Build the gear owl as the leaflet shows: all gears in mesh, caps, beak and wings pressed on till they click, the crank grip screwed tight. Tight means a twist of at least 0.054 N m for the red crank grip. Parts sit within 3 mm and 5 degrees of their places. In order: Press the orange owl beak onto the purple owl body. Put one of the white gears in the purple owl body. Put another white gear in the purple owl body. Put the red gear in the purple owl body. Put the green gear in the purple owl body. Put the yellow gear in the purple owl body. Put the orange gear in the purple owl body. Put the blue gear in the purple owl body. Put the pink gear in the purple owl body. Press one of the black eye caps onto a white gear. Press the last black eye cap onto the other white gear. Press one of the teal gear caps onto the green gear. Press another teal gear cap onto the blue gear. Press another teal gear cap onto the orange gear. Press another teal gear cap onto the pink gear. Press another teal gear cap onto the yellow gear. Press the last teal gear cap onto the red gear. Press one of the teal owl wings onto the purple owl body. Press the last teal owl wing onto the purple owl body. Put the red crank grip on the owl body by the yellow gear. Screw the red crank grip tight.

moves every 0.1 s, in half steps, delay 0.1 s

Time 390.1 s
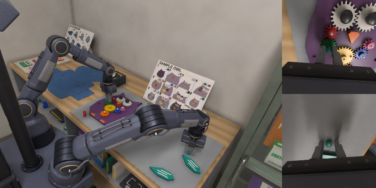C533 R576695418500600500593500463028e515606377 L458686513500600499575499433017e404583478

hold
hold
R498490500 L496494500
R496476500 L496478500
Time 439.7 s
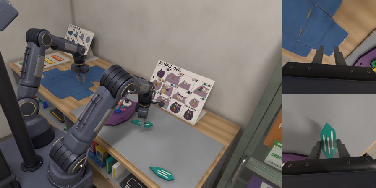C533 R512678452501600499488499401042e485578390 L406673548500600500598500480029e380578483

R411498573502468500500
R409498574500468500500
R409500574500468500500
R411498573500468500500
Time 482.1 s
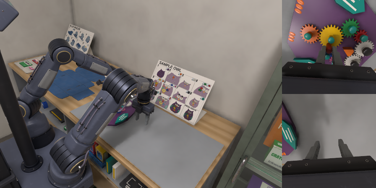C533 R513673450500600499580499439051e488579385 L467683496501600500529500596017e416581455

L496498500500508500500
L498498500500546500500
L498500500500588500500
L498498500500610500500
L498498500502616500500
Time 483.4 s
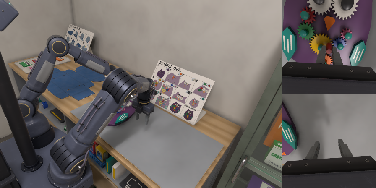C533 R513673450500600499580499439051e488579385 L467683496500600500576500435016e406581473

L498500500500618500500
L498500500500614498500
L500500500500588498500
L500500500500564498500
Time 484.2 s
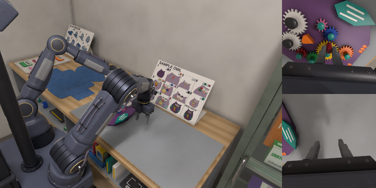C533 R513673450500600499580499439051e488579385 L467683496500600499463499407016e401585483

L502500502502528496500
hold
L502500504502502498500
hold
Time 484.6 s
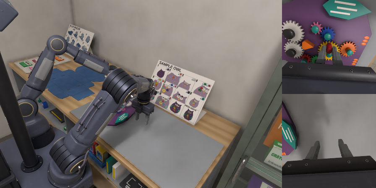C533 R513673450500600499580499439051e488579385 L467683496500600499444500417016e400585484

hold
L500500502502494498500
L500498500502488498510
L500498500502490498508
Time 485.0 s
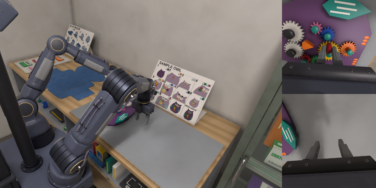C533 R513673450500600499580499439051e488579385 L467683496500600499445499417016e401586484

hold
hold
hold
hold
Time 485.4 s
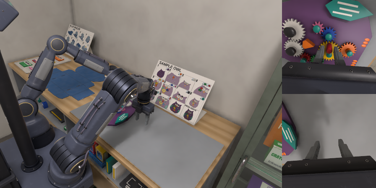C533 R513673450500600499580499439051e488579385 L468683496500600500448500414024e401585484

hold
L498484500
L496466498500498500536
L490440497500496498500
L479424494500494500500
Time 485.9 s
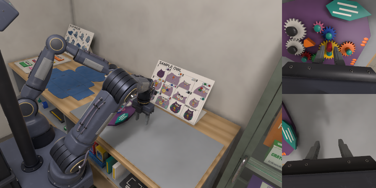C533 R513673450500600499580499439051e488579385 L467680496501600500449501414024e399584483

L453420487500492500500
L426428480500490500500
L404450475498488500500
L392470472498488500500
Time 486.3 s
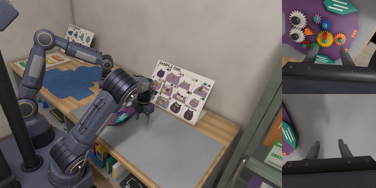C533 R513673450500600499580499439051e488579385 L459665494501600501454501411060e387576478

L390486472500490502500
L394494472500490502500
L420500479500492502500
L443500486500494500500
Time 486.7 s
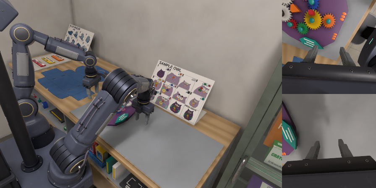C533 R513673450500600499580499439051e488579385 L437661488501600500461501408060e367570471

L471500493
hold
hold
hold
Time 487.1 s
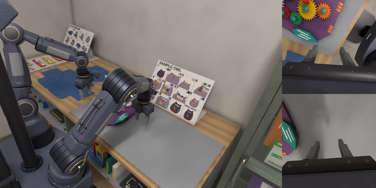C533 R513673450500600499580499439051e488579385 L430661486501600500463501407060e360569467

hold
hold
hold
hold
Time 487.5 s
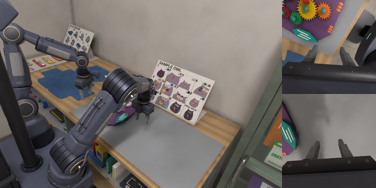C533 R513673450500600499580499439051e488579385 L430661486501600500463501407060e361569467

hold
hold
hold
hold
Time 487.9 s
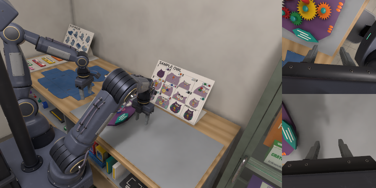C533 R513673450500600499580499439051e488579385 L430661486501600500463501407060e361569467

done
